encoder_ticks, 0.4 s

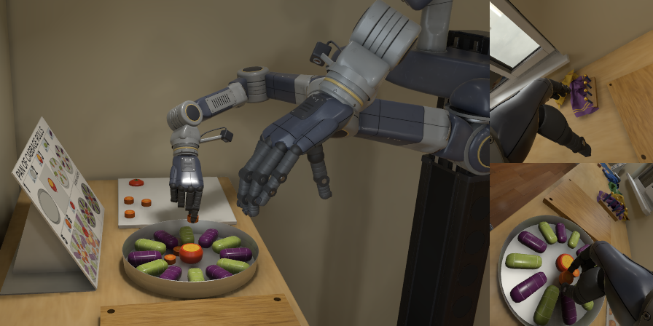R joints 60 84 -98 87 116 -60 -59, 485 -216 96, 1 -1 -100, 25 97 0, 11, tips 15 28 124, 15 63 125, 7 45 63, -10 42 56, -22 41 51. L joints -7 105 62 66 -60 -101 -51, 580 379 387, 0 0 -100, -100 0 0, 96, tips 15 12 123, 21 -106 124, 4 -106 125, -13 -107 122, -28 -104 102. Torso joints 550. Base. Camera 945 1009 675, -41 -85 -32, -91 42 5
2736,3008,938,3033,3366,1370,1371,11,15,28,124,15,63,125,7,45,63,-10,42,56,-22,41,51,1967,3242,2749,2801,1365,898,1466,96,15,12,123,21,-106,124,4,-106,125,-13,-107,122,-28,-104,102,550,0,0,2048

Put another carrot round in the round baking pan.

2676,2999,877,3117,3294,1490,1502,0,16,39,122,17,53,121,7,45,63,-10,43,56,-21,41,51,1968,3246,2747,2796,1364,897,1469,96,15,12,123,21,-106,124,4,-106,125,-13,-107,122,-28,-104,102,548,0,0,2048
